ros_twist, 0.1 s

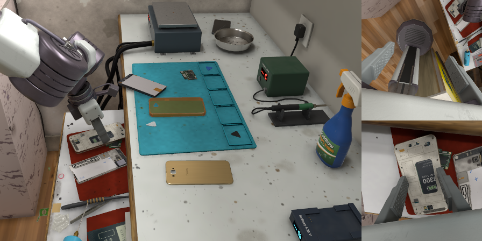R 486 -230 18, 26 -13 -96, -42 -91 1, 56. L 305 -30 447, 0 0 -100, 0 -100 0, 104. Camera -53 -856 676, 66 45 -60, 59 -81 5

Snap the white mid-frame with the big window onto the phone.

right_twist: {linear: {x: 0.004, y: 0.000, z: -0.003}, angular: {x: 0.00, y: 0.00, z: 0.00}}
right_gripper: {position: 0.056}
left_twist: {linear: {x: 0.005, y: -0.001, z: -0.001}, angular: {x: 0.00, y: 0.00, z: 0.00}}
left_gripper: {position: 0.104}
